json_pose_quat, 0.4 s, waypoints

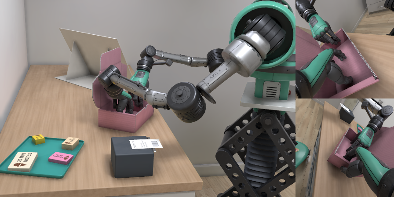R 473 -27 899, 0 4 -100, 0 100 4, 8, tips 15 36 124, 24 59 125, 6 59 124, -10 43 56, -22 41 51. L 489 113 877, -1 0 -100, 1 100 0, 66, tips 15 -6 124, 24 -87 125, 7 -86 125, -10 -40 66, -21 -40 59. Base. Camera -6 1339 1403, 30 -90 -31, -94 -33 5
{"right": {"position": [0.473, -0.027, 0.899], "rotation": [0.001, 0.002, -1.000, -0.018], "gripper": 0.008, "thumb": [0.015, 0.036, 0.124], "index": [0.024, 0.059, 0.125], "middle": [0.006, 0.059, 0.124], "ring": [-0.010, 0.043, 0.056], "little": [-0.022, 0.041, 0.051]}, "left": {"position": [0.489, 0.113, 0.877], "rotation": [0.004, -0.007, -1.000, 0.002], "gripper": 0.066, "thumb": [0.015, -0.006, 0.124], "index": [0.024, -0.087, 0.125], "middle": [0.007, -0.086, 0.125], "ring": [-0.010, -0.040, 0.066], "little": [-0.021, -0.040, 0.059]}, "base": [0.000, 0.000, 0.000]}

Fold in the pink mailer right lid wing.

{"right": {"position": [0.476, -0.027, 0.942], "rotation": [0.020, -0.048, -0.995, -0.084], "gripper": 0.025, "thumb": [0.015, 0.025, 0.123], "index": [0.023, 0.069, 0.125], "middle": [0.006, 0.069, 0.124], "ring": [-0.010, 0.043, 0.060], "little": [-0.022, 0.040, 0.052]}, "left": {"position": [0.486, 0.115, 0.864], "rotation": [0.010, -0.007, -1.000, 0.005], "gripper": 0.067, "thumb": [0.016, -0.007, 0.124], "index": [0.024, -0.088, 0.125], "middle": [0.006, -0.089, 0.127], "ring": [-0.010, -0.041, 0.066]}}
